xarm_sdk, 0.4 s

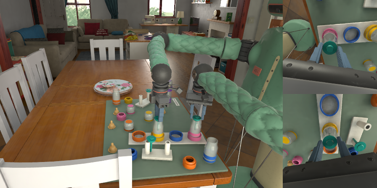R 721 76 916, 0 0 -100, -6 100 0, 39. L 544 102 915, 0 0 -100, 90 -44 0, 39. Base. Camera 958 870 1393, -17 -90 -40, -98 19 1
right.set_servo_cartesian([721.1, 76.3, 915.7, -179.9, 0.2, -176.4])
right.set_gripper_position(300)
left.set_servo_cartesian([544.3, 102.4, 915.3, -179.9, -0.1, 63.6])
left.set_gripper_position(299)
base.move(0.0, 0.0, 0.0)

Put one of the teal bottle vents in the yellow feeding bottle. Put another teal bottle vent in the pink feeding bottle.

right.set_servo_cartesian([720.9, 76.4, 911.7, -179.9, 0.2, -176.4])
right.set_gripper_position(423)
left.set_servo_cartesian([544.1, 102.1, 911.0, -179.9, -0.1, 63.6])
left.set_gripper_position(423)
